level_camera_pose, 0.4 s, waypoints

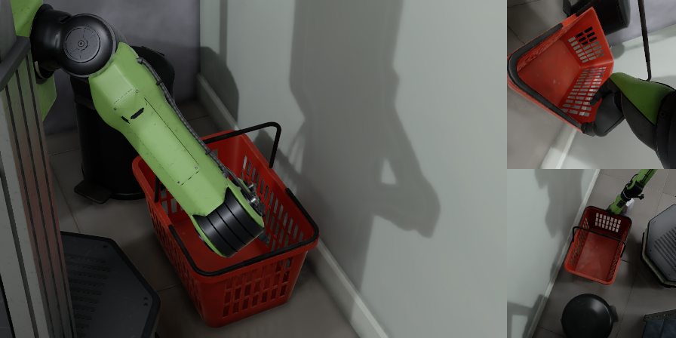R 61 1289 1273, 53 85 6, -32 13 94, 25, tips 14 19 124, 15 74 125, 6 43 74, -10 40 66. Camera 1603, 2 66 75, 100 -4 0
R515822568553585506468513594025t500500500i500500500m500500500r500500500

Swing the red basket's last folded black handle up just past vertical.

R517830565552585507470511595025
